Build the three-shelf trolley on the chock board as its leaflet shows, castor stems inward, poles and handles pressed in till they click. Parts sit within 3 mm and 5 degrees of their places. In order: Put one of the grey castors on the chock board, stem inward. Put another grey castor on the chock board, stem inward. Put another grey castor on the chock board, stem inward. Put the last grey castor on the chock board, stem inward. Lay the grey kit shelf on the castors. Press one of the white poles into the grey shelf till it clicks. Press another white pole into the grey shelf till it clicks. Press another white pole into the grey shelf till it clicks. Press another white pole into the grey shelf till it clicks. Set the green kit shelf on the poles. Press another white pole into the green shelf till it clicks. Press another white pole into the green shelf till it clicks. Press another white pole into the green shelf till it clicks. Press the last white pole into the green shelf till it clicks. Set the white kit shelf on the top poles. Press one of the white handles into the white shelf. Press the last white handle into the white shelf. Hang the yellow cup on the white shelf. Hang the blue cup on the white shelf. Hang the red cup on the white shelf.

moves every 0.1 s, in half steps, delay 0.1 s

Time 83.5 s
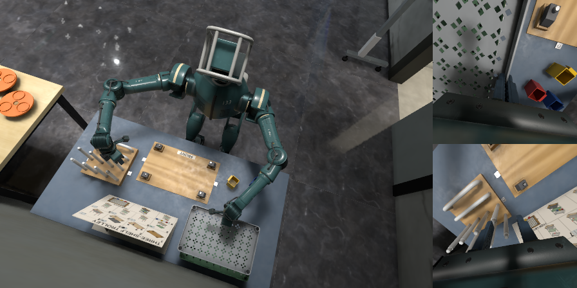C565 R402773345500600500577500436050e396729419 L541794286500600500529500596004e592720337

L461488615e528460515
L455494614e512468511
L447498612
L442500609
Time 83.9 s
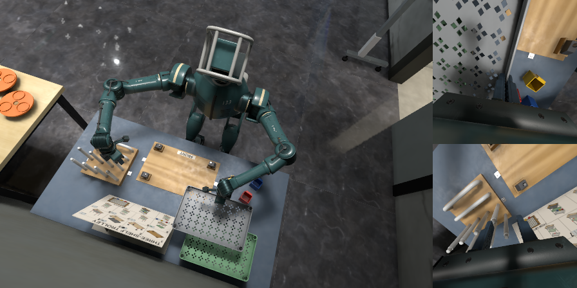C565 R402773345500600500577500436050e396729419 L531793311500600500528500596004e595713339

L436502607
L433504605
L429506603
L429508600e422484502
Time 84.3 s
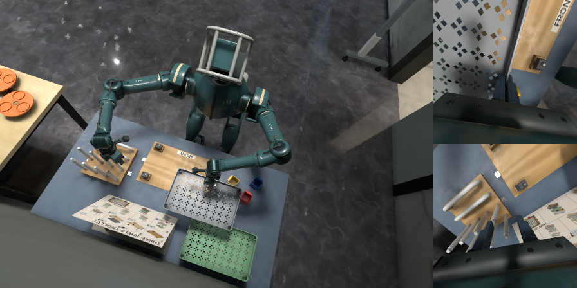C565 R402773345500600500577500436050e396729419 L516794333500600501528499596004e584710339

L425512598
L425512598
L426512597
L426514597
